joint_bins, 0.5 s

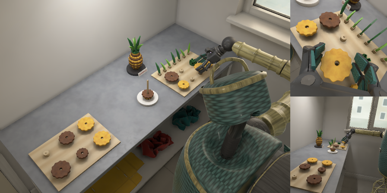R joints 116 97 63 103 -67 -58 -43, 637 -632 862, 48 44 -76, 68 -74 0, 81. Torso joints 532. Base. Camera -132 499 1997, 51 -45 -73, -66 -75 -1

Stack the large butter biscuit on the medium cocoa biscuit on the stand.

133 114 135 160 105 135 187 179 128 128 128 128
